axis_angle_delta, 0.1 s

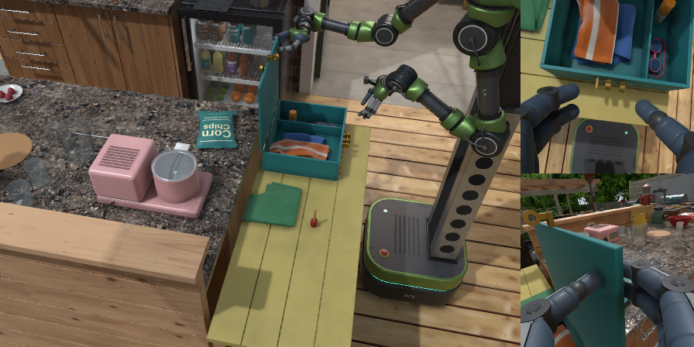R 728 -113 368, 62 78 -7, 78 -63 -1, 10, tips 0 -14 145, 12 13 146, -12 13 147. L 361 76 260, 47 0 -88, 3 -100 2, 56, tips 0 37 146, 12 -36 147, -12 -36 147. Base. Camera 447 1648 1472, 14 -68 -72, -98 -19 -1

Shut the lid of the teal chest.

right position: -2.5 0.0 0.0; rotation: -0.70 -0.71 -0.06 7.6; gripper: 0.0; thumb: 0.0 0.4 -0.1; index: 0.0 -0.3 -0.1; middle: 0.0 -0.3 -0.2
left position: 0.0 0.0 0.0; gripper: 5.6; thumb: 0.0 0.0 0.0; index: 0.0 0.0 0.0; middle: 0.0 0.0 0.0
base: 0.0 0.0 0.0
